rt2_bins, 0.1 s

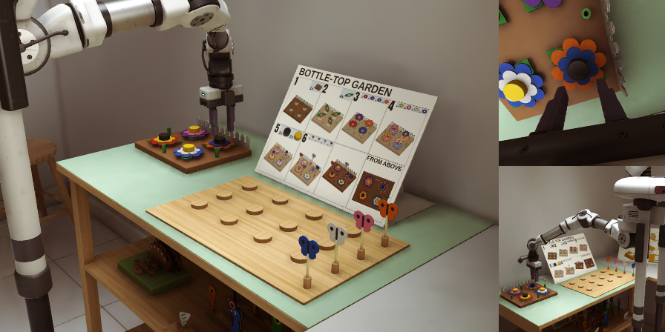R 859 50 80, 1 -1 -100, 95 -32 2, 39. Base. Camera -360 -993 601, 73 57 -37, 61 -79 0

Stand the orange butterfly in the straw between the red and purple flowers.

0 122 109 131 128 128 129 164 128 128 128
